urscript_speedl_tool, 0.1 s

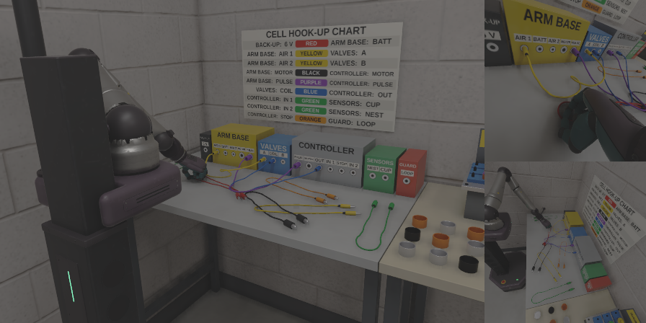R -197 513 1441, -6 94 33, 98 0 18, 0, tips 18 38 107, 19 51 108, 6 43 68, -10 40 60, -21 40 54. Base. Camera 509, -1 29 96, 100 4 0

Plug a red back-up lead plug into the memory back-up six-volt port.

speedl(in_tool([0.072, -0.076, 0.026, 0.05, -0.01, -0.16]), a=5)
rq_move(255)
set_thumb([0.000, 0.000, 0.000])
set_index([0.000, 0.000, 0.000])
set_middle([0.000, 0.000, -0.017])
set_ring([0.001, 0.001, -0.016])
set_little([-0.004, 0.008, -0.010])
set_base([0.000, 0.000, 0.00])
